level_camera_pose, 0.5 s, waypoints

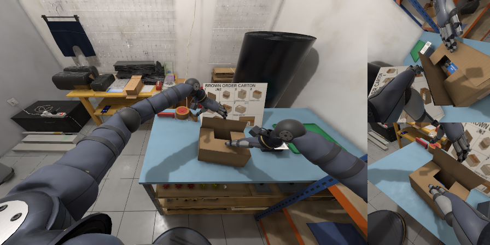R 235 475 273, -25 89 -39, -21 34 92, 30, tips 56 104 74, 27 144 97, 4 153 102, -18 145 97, -40 122 85. L 144 453 524, 3 98 18, -99 0 15, 96, tips 15 37 106, 21 -130 107, 4 -131 108, -13 -131 104, -31 -125 83. Base. Head 17 43. Camera 1399, 0 68 73, 100 0 0
R559619318475589461479534592030t500500500i500500500m500500500r500500500l500500500 L536613381503598518401500515096t500500500i500500500m500500500r500500500l500500500 B500500500 E500500

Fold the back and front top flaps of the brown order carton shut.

R559620318475587457479539590029t500500501i500499500m495498502r499498502 L535620370502599511401500515096i501500500m501501499l500499499
